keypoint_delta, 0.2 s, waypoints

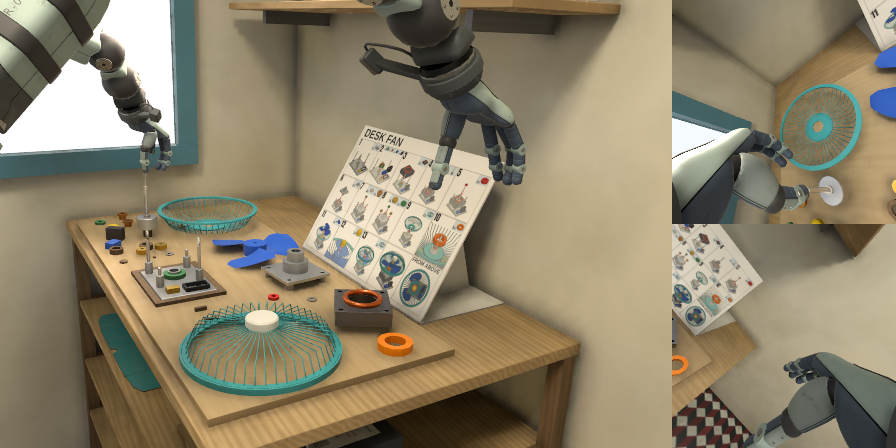R 158 157 704, 0 100 0, 86 0 52, 81, tips 13 -10 103, 18 89 104, 3 90 105, -11 90 102. L -378 299 1333, -9 100 -5, -39 -8 -92, 34, tips 12 -16 104, 20 -63 105, 5 -62 105, -9 -34 56. Base. Camera 469, 1 30 96, 100 -4 0

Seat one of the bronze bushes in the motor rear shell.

R500500500500500500500500500 L455493532511501502499499506t500500500i500500500m500501500r500500500 B500500500
